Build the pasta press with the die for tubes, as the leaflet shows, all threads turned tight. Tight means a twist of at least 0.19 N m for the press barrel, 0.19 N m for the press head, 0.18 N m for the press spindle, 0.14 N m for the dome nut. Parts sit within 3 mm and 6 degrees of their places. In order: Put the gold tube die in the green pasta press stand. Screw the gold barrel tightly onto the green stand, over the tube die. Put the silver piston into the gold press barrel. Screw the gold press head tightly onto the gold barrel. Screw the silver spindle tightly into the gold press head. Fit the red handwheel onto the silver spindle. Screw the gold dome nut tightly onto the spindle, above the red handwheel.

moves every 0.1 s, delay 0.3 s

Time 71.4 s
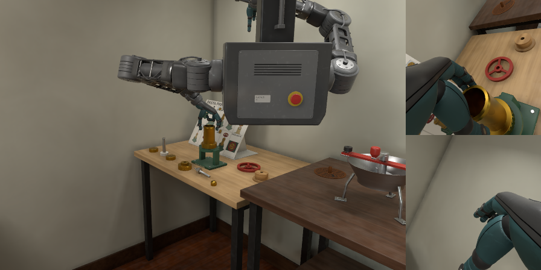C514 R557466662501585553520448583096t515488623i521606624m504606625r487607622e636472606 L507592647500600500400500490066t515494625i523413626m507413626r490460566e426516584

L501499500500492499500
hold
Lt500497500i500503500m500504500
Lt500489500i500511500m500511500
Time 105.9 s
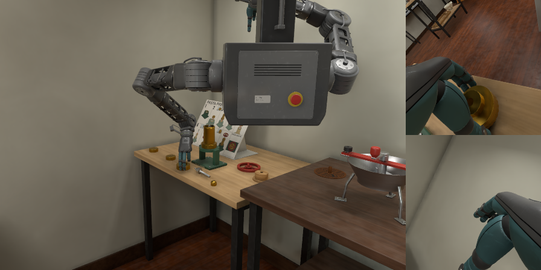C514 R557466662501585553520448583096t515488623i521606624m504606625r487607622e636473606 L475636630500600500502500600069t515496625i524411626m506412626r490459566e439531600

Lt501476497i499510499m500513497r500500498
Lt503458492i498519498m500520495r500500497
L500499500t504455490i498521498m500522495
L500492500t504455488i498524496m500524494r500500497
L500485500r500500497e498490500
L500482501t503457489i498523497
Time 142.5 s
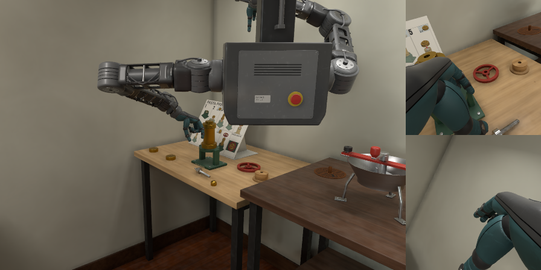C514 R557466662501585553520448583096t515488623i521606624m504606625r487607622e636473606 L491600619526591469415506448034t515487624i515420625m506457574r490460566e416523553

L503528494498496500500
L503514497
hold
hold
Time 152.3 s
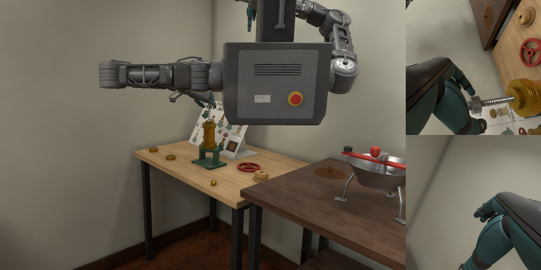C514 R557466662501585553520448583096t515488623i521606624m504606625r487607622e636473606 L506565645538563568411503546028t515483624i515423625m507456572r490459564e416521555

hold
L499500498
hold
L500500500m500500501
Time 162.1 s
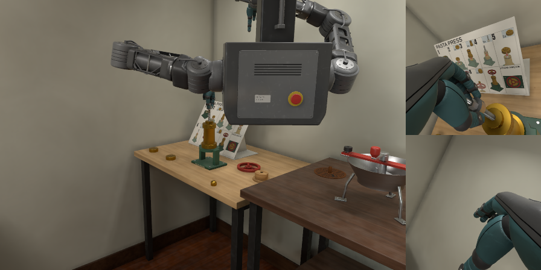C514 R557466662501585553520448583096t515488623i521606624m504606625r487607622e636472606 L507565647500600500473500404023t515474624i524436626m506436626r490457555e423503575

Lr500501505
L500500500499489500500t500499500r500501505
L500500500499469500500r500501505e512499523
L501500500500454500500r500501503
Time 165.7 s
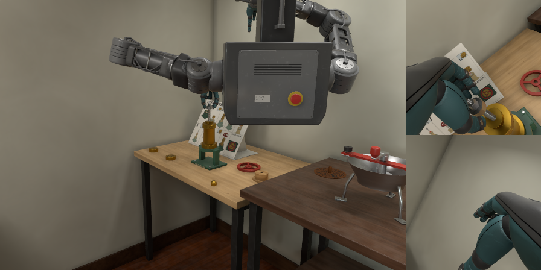C514 R557466662501585553520448583096t515488623i521606624m504606625r487607622e636473606 L508565647500600500417500445037t515479624i524427626m506427626r490460566e423500573

Lt501487497i499507498m500507497r500500498
Lt500499500i500502500m500502500r500500501
Lt501489498i499508499m500508499r500500499
Lt502480494i499512497m500511497r500500497
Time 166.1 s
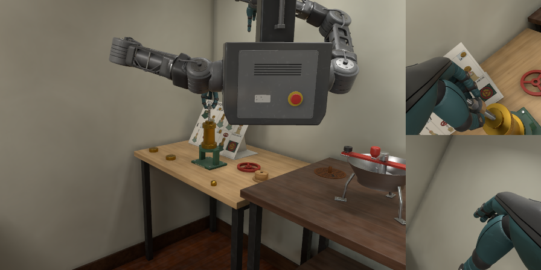C514 R557466662501585553520448583096t515488623i521606624m504606625r487607622e636473606 L507565647500600500417500445025t515474624i524434626m506434626r490460566e423500573

Lt503473490i498514495m500513494r500500497
Li498513496m500511495r500500497
L500500500500508500500t503473490m499512495r500500497e500506503
L500500500500524501500i498513496e501516511
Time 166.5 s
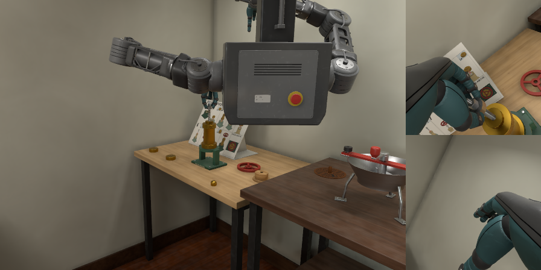C514 R557466662501585553520448583096t515488623i521606624m504606625r487607622e636472606 L507565647500600500417500445021t515473624i524436625m506437625r490460564e423500573

L500500500500537501500r500500497e504519519
L500501500500544500500t502474491r500499497
L500501501500549500500
L500501501500552500500
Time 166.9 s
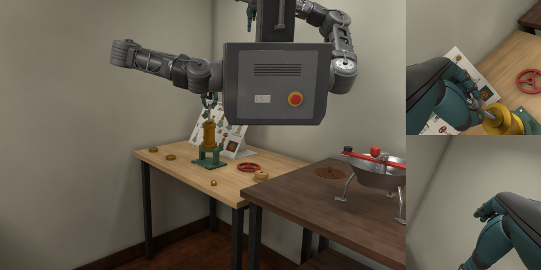C514 R557466662501585553520448583096t515488623i521606624m504606625r487607622e636473606 L507565647499600500409499459020t516471624i524436625m505437625r490460560e423503575

L500500500500553500500t501475491i498514495r500499498
L500501500500552500500
L500501501500552500500
L500500500500552500500e534493532
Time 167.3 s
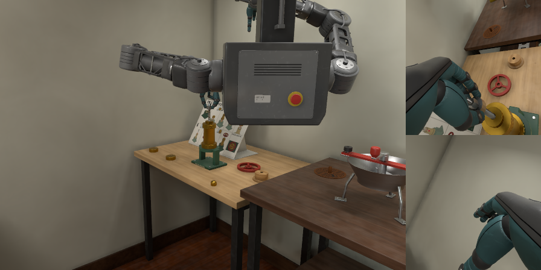C514 R557466662501585553520448583096t515488623i521606624m504606625r487607622e636473606 L507565647500600500404500528019t516471624i524436625m505437625r490459557e430506588

L500501500501552501500
L500501500501552501500
L500500500501552501500e528491518
L501500501501552501500e529476512
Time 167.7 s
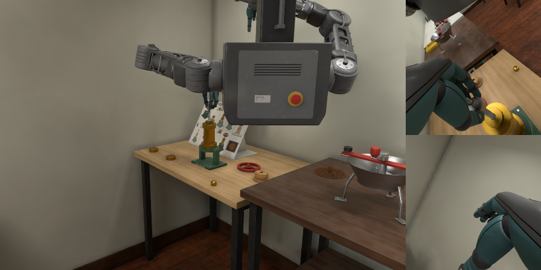C514 R557466662501585553520448583096t515488623i521606624m504606625r487607622e636473606 L508565647501600499451501587019t516471624i524436625m505437625r490458556e443505603

L500501501501552501500e527469507
L500500500501552501500e519474502
L500500500501552500500e515474498
L500500501501553500500e508476494
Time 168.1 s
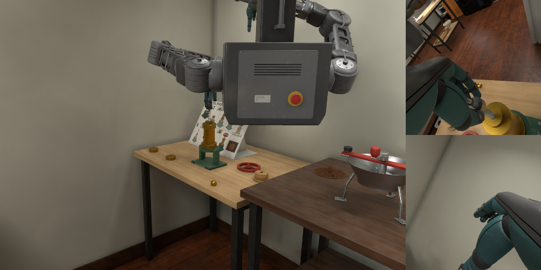C514 R557466662501585553520448583096t515488623i521606624m504606625r487607622e636473606 L508565647501600499527501596019t516471624i525436625m505437625r490458556e455500611

L500500501501553500500
L500500501501552500500e490488489
L500500501501552500500
L500500501501552499500
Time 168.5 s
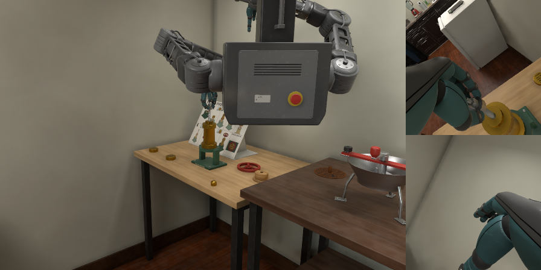C514 R557466662501585553520448583096t515488623i521606624m504606625r487607622e636473606 L508565646500600498587500550019t516471624i525436625m505437625r490458556e462490610

L500500500501552499500
L500500500501552499500
L500500501501552500500
L500500501500552500500
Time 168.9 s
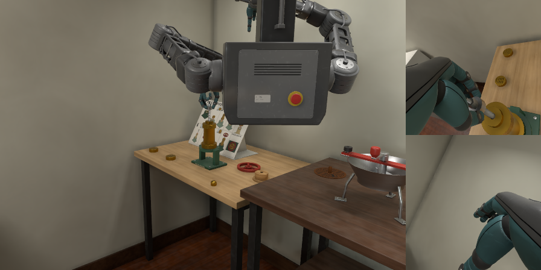C514 R557466662501585553520448583096t515488623i521606624m504606625r487607622e636472606 L508565646500600498597500475019t515471624i524436625m505437625r490458556e455486605

L501500500500552500500
L501501500500551500500
L500501500500549500500
L500500500501533499500
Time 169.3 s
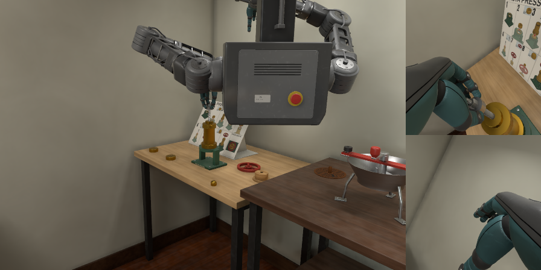C514 R557466662501585553520448583096t515488623i521606624m504606625r487607622e636472606 L507565646500600499551499414019t515471624i524437625m505437625r490458556e439490592

L501500501501513499500
L501500501
hold
Lt501478492i497512496m501510495r500499500
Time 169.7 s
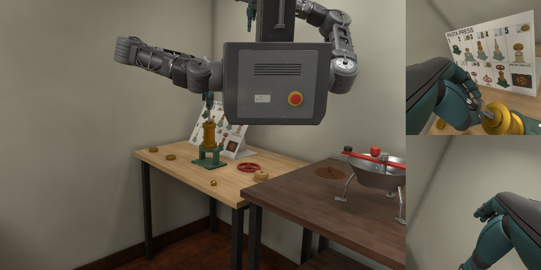C514 R557466662501585553520448583096t515488623i521606624m504606625r487607622e636472606 L507565646500600500488500401019t515471624i524436625m505437625r490458556e426500578

Lt500491498i499505499m501504499
Lt500501500i500499500m500499500r500501500
Lt500503500i501497500m499497500r500501500
Lt500504500i500495500m499495500
Lt500507500i500492500m500492500r500501504
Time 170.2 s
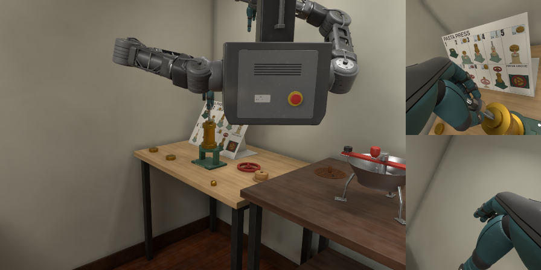C514 R557466662501585553520448583096t515488623i521606624m504606625r487607622e636472606 L507565646500600500486500401020t515472624i524436625m505437625r490457556e425500577

Lm501493500r500501505
Lt500503500r500501508
L500500500500499500500i499499500
L500500500499483500500r500501505e508500514
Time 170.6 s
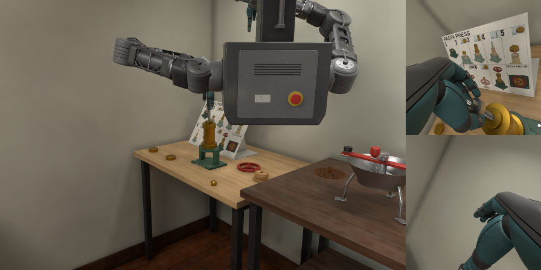C514 R557466662501585553520448583096t515488623i521606624m504606625r487607622e636472606 L508565647500600500486500401030t515476624i524431625m505432625r490458556e425500577

L500500500499462500500
L501500500500451500500m501500500
L501499501500448501500r500500501
L500499500500448501500e542482540
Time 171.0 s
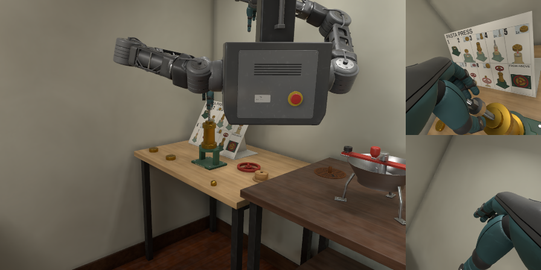C514 R557466662501585553520448583096t515488623i521606624m504606625r487607622e636473606 L507565647500600499496499400037t515480624i524427625m506427625r490460564e426500580

L500499500500448501500e543482534
L500500500500447501500
L500500500500447501500e536494525
L501500500500448500500e532491518
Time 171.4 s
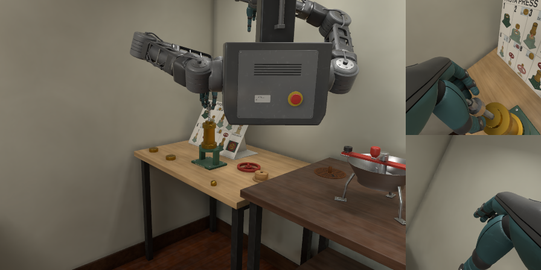C514 R557466662501585553520448583096t515488623i521606624m504606625r487607622e636473606 L508565647500600499565499424037t515479624i523428625m506427625r490460566e441493596

L500500501500449500500e529489513
L499500501500448500500
L500500501500448500500e512505509
L500500500499449500500
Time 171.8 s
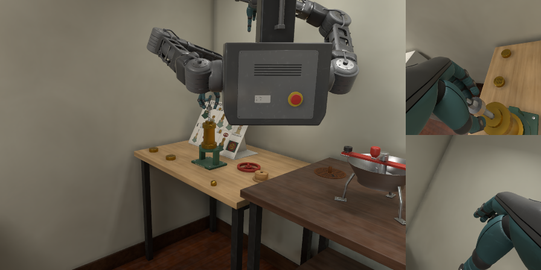C514 R557466662501585553520448583096t515488623i521606624m504606625r487607622e636473606 L508565646500600500600500492037t515479624i523428625m507427625r490460566e456489607

L500500500500449500500
L499500500500448500500
L499500500500448500500
L499500500500449500500
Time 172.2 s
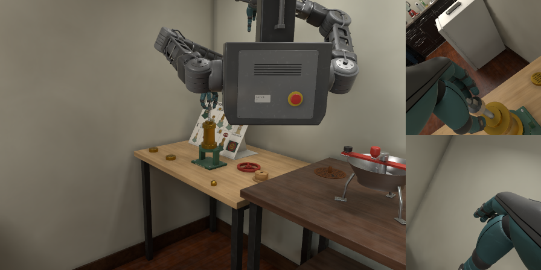C514 R557466662501585553520448583096t515488623i521606624m504606625r487607622e636473606 L508565647500600499576500564037t515479624i523428625m507427625r490460566e462490611

L499501500500449500500
L499500500500448500500
L499500500500448500500
L500500499500449499500
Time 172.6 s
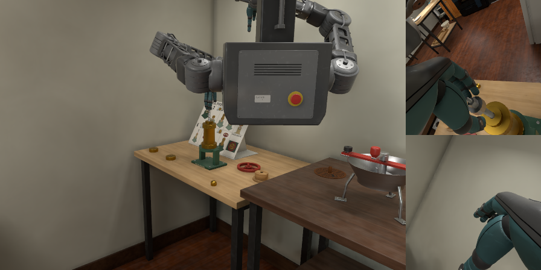C514 R557466662501585553520448583096t515488623i521606624m504606625r487607622e636473606 L508565647500600500509500600037t515479624i523428625m507427625r490460566e456494609

L500500499500449499500
L499500499500448500500e464511465
L499500499500448500500e465514462
L500500499500448500500e469513461
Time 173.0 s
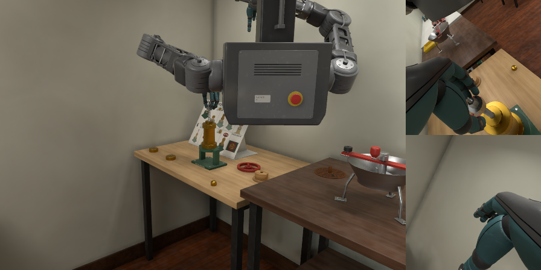C514 R557466662501585553520448583096t515488623i521606624m504606625r487607622e636473606 L507565647500600500437500577037t515479624i523428625m507427625r490460566e443496600

L500500500500449500500
L500499500500454499500
L501499500501459499500
L501500500500465499500
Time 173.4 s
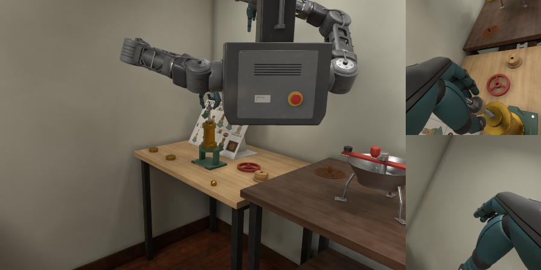C514 R557466662501585553520448583096t515488623i521606624m504606625r487607622e636473606 L507565647499600499401499510037t515479624i523428625m507427625r490460566e429501584

L501500500500478499500
hold
hold
Lt500495500i500505500m500505500
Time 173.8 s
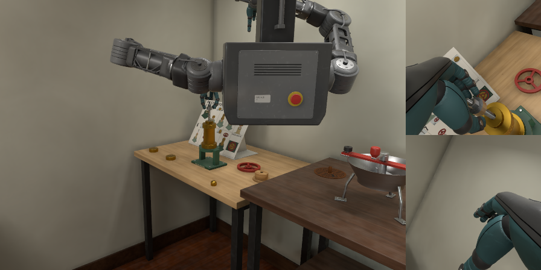C514 R557466662501585553520448583096t515488623i521606624m504606625r487607622e636473606 L507565647500600500413500450037t515479624i523428625m507427625r490460566e424501574

Lt500489500i500511500m500511500
Lt500492500i500508500m500508500
Lt501493499i500502499m500502499r500500499
Lt502485496i499504498m499503498r500500497
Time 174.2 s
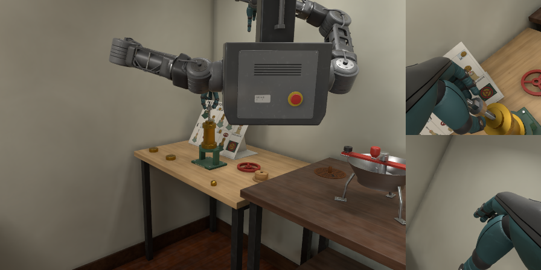C514 R557466662501585553520448583096t515488623i521606624m504606625r487607622e636473606 L507565647500600500417500444035t515479624i523428625m507428625r490460566e423501573

Lt503476492i498509497m499508496
L501500500500503500500t503475491i498511497m499509496r500500497
L501500500500516500500t503474490i499513496m500511496r500500497e501509507
L501500501500531500500r500500497e502518515
